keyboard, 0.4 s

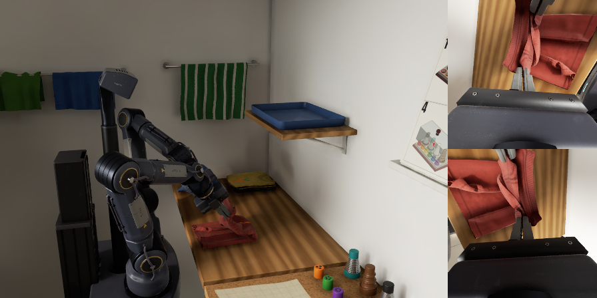R 2 622 1350, 52 80 31, 81 -57 12, 2. L -33 623 1467, 60 80 -6, -75 54 -38, 3. Base. Camera 729, 0 27 96, 100 1 0

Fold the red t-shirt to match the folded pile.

R> a28 f34 s9 i2 e2 l5 z2 L> a29 f33 s9 i1 q1 l5 x3
